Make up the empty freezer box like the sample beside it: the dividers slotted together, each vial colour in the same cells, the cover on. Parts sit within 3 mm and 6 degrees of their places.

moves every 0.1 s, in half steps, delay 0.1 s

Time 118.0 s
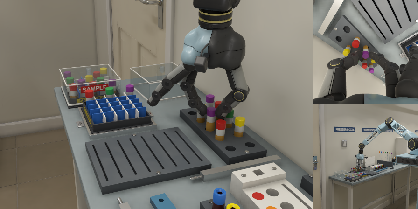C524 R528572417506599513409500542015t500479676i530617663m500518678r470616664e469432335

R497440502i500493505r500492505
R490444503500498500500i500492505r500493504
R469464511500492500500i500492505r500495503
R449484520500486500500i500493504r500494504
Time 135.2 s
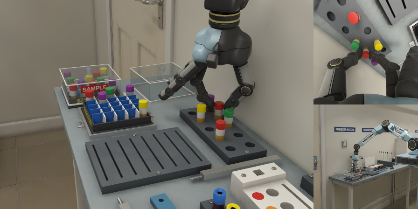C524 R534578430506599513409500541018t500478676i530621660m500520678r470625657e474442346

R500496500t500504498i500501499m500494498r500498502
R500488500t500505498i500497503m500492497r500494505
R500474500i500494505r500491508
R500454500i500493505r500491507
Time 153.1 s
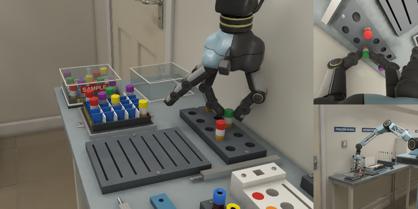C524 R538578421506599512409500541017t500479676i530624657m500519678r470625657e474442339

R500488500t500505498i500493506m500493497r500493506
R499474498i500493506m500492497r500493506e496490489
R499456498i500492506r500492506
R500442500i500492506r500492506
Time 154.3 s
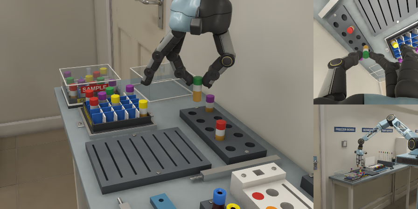C524 R515560423503599514402501518015t500480675i530601673m500518677r470603672e465424333

R396502511499458503500r500498501e490486483
R397500513499456503500e491486489
R397498513501458502500e490486494
R399500512501462502500e489486497
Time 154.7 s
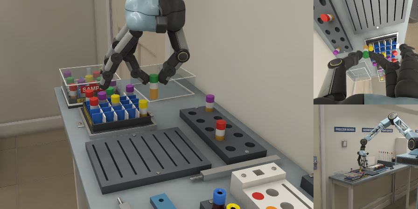C524 R492561426498599514401501485015t500480675i530601674m500518677r470602673e462420331

R406500510499468503500e490486503
R418500510498474501500e493488508
R440512509500484500500e499496510
R464524505501492502500e505506513
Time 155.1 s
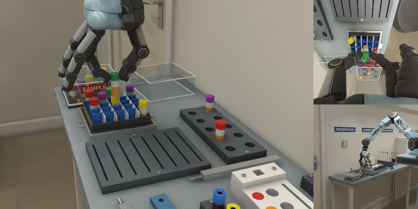C524 R475561428496599513406501467015t500480675i530601674m500518677r470602673e460417333

R485528502e509514511
R494524501e509514508
R499514498
hold
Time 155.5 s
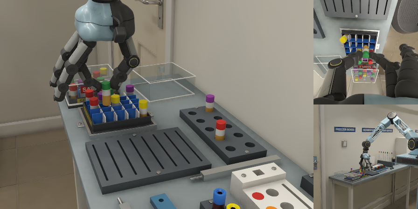C524 R472567428495599513406500465015t500480675i530601674m500518677r470602673e462419335

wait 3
R500500500
hold
hold
R500504500
R500510500
R501514502
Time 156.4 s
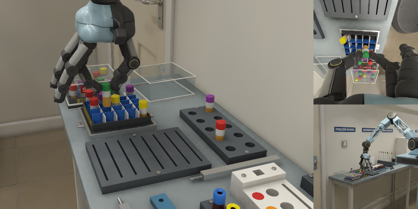C524 R472567428495599513406500465015t500480675i530601674m500518677r470602673e462420336

R501514502
R500518500
R500522500
R500526500
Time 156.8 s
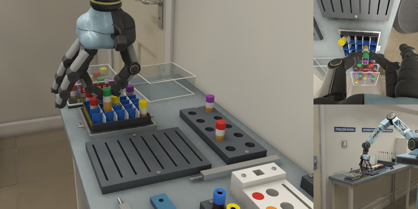C524 R472570428495599513406500465015t500480675i530601674m500518677r470602673e463421337

R500526500
R500520500
R499512498
R499506498
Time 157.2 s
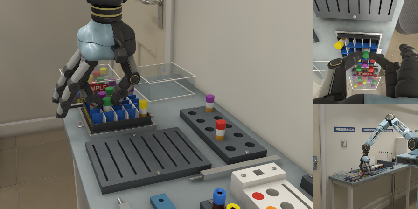C524 R472576428495599513406500465015t500480675i530601674m500518677r470602673e465424339

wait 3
Rt500502499m500497499r500499500
R500498500t500499500m500499500r500499500
Rm500501500r500501500
Rt500499500r500501500
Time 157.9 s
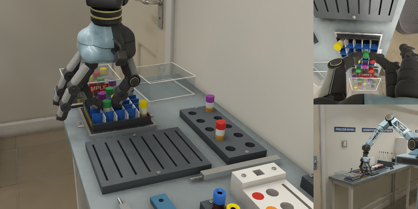C524 R472576428495599513406500465016t500479676i530601674m500519678r470601673e465424339

Rt500499500m500501500
Rm500501500
Rt500496500m500504500
hold
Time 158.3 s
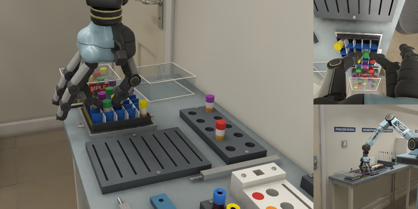C524 R472576428495599513406500465020t500477676i530601674m500521678r470602673e465424339

Ri500510494r500509494
Rt500498500i500516490r500514491
Ri500516489m500501500r500515490
Rt500499500i500514490r500514490
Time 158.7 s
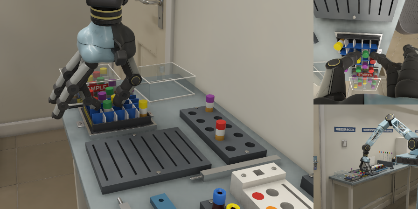C524 R472576428495599513406500465026t500474676i530614665m500524678r470614666e465424339

R500492500i500509492r500510492
R500480500i500506495
R506468499i500502498r500503497
R519462494500504500500i500505496
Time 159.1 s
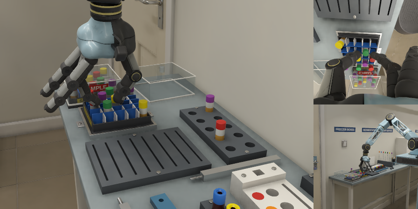C524 R473572428495599513406500465027t500474676i530620661m500524678r470623658e464422338

R542468485501512502500r500501499
R568484475499520503500i500504497
R587496466500530504500i500501499
R597500465500538504500e514524464
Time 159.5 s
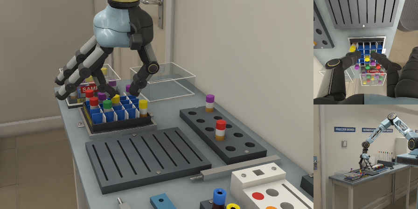C524 R484568424495599514403499476027t500474676i530625656m500524678r470625657e463422333

R603500462500544504500
R603502462500546504500
R603500462500546504500i500502498
R601500463499546503500
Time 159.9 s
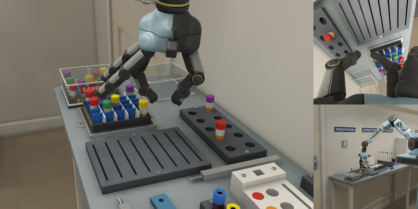C524 R506568416496599515401494509027t500474676i530623659m500524678r470625657e466427326

R597500465499540503500
R590500469499532503500
R572510473500522500500
R547526482500512500500i500503497
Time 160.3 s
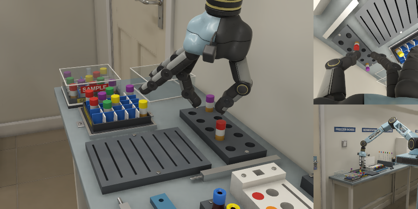C524 R529569408497599516408491538027t500474676i530623659m500524678r470625657e470434323

R523532492500506500500
R508532498
R500526500
R498522501
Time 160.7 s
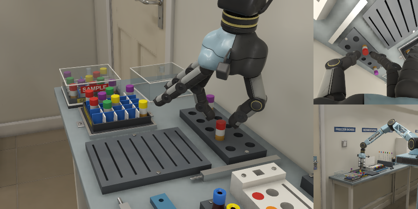C524 R532576407497599516409491540027t500474676i530622659m500524678r470625657e473440324

R498516501
hold
hold
hold
hold
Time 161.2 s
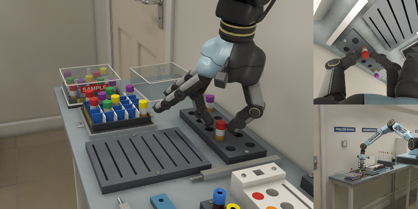C524 R531578407497599516409491540026t500474676i530622659m500524678r470625657e473441325

R500500500
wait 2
Rt500503500i500502498m500497500
Rt500505500m500496500
Rm500496500
Rt500505500m500496500
Rt500504500m500496500
R502498499t500502499m500497499
R502488499t500504499i500499500m500493498r500495504
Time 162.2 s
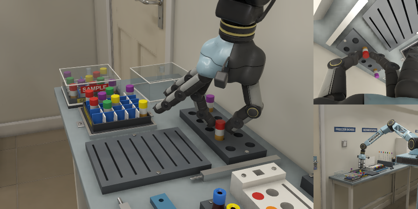C524 R531578407497599516409491540017t500479676i530621660m500519678r470625657e473441325

R500474500t500504498i500496503r500493506e493488492
R498456501t500505499i500494505m500493498r500493506e488476491
R498442501i500496503r500492506e483468491
R497438502i500498501r500492506e482464492
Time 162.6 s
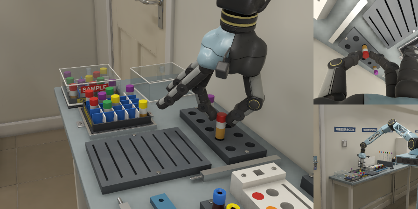C524 R532571407498599516409491540015t500480676i530614666m500518678r470618663e471436323

R491444505500498500500i500498501r500492506e482466492
R473466513500492500500i500496502r500492505e487476498
R452484525500482500500i500494504r500494504e490484503
R432496539500470500500i500493504
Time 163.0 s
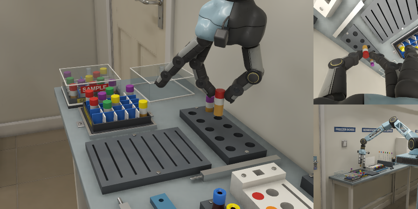C524 R529561408498599516408491538015t500480676i530611668m500518678r470610669e468430322

R420498546500460500500i500494504r500496502
R411500549500452500500
R409500550498448501500i500497502
R407500551499448503500i500499500r500497501
